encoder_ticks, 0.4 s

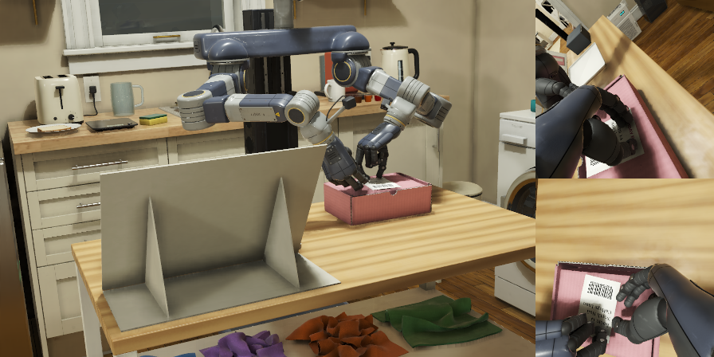R joints 33 81 -85 68 104 -69 65, 556 -49 109, -43 72 -54, 72 -8 -68, 21, tips 15 28 124, 24 65 125, 6 65 125, -10 40 66, -21 39 59. L joints 26 68 -68 77 91 -81 -50, 498 26 90, 0 0 -100, 8 100 0, 23, tips 14 -28 124, 24 -66 125, 7 -66 126, -10 -40 66, -21 -39 59. Torso joints 489. Base. Camera 1950 -869 494, -90 37 -23, 39 92 -5
2421,2973,1081,2825,3234,1264,2785,21,15,28,124,24,65,125,6,65,125,-10,40,66,-21,39,59,2342,2825,1279,2920,3086,1125,1474,23,14,-28,124,24,-66,125,7,-66,126,-10,-40,66,-21,-39,59,489,0,0,2048

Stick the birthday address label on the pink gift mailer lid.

2419,2951,1082,2807,3236,1248,2716,21,14,28,124,24,65,125,6,65,125,-10,41,66,-21,39,59,2343,2819,1277,2918,3085,1127,1471,21,17,-31,124,23,-66,125,7,-63,125,-10,-40,66,-21,-39,59,489,0,0,2048
